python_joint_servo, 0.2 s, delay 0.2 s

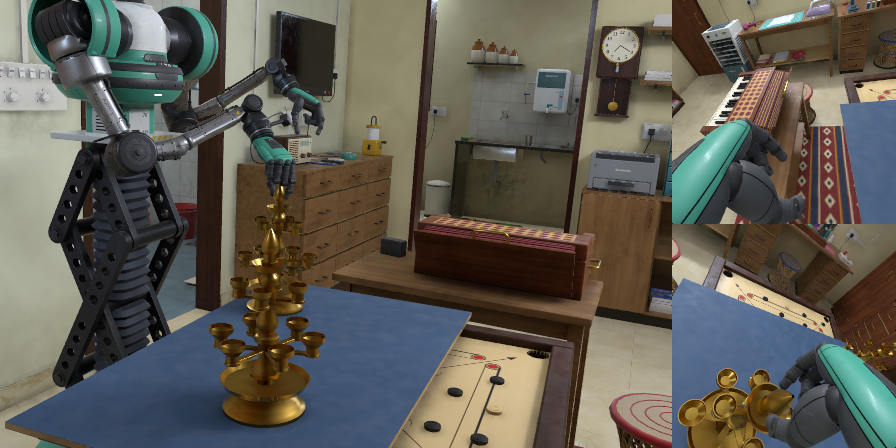R joints 20 -8 -58 97 -24 -106 74, 369 98 328, 0 3 -100, 92 -40 -1, 20, tips 15 22 124, 15 70 125, 6 44 64, -10 42 57, -22 41 52. L joints -33 28 62 132 67 -83 17, 279 463 461, 16 -33 -93, -91 -42 0, 28, tips 15 -17 124, 15 -76 126, 7 -43 74, -10 -40 66, -22 -39 60. Torso joints 435. Base. Camera 1073 -1378 581, -34 92 -20, 93 36 6
right.servo_j([0.347, -0.138, -1.017, 1.700, -0.422, -1.853, 1.290])
right.gripper.move(0.020)
right.move_thumb(0.015, 0.022, 0.124)
right.move_index(0.015, 0.070, 0.125)
right.move_middle(0.006, 0.044, 0.064)
right.move_ring(-0.010, 0.042, 0.057)
right.move_little(-0.022, 0.041, 0.052)
left.servo_j([-0.584, 0.495, 1.080, 2.303, 1.166, -1.453, 0.298])
left.gripper.move(0.028)
left.move_thumb(0.015, -0.017, 0.124)
left.move_index(0.015, -0.076, 0.126)
left.move_middle(0.007, -0.043, 0.074)
left.move_ring(-0.010, -0.040, 0.066)
left.move_little(-0.022, -0.039, 0.060)
torso.move(0.435)
base.move(0.000, 0.000, 0.000)

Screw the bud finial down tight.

right.servo_j([0.396, 0.145, -1.000, 1.916, 0.040, -1.467, 0.674])
right.move_middle(0.006, 0.044, 0.073)
right.move_ring(-0.010, 0.041, 0.064)
right.move_little(-0.022, 0.040, 0.057)
left.servo_j([-0.584, 0.496, 1.080, 2.300, 1.166, -1.453, 0.297])
left.gripper.move(0.029)
left.move_index(0.015, -0.076, 0.125)
left.move_middle(0.007, -0.044, 0.073)
left.move_little(-0.021, -0.039, 0.059)
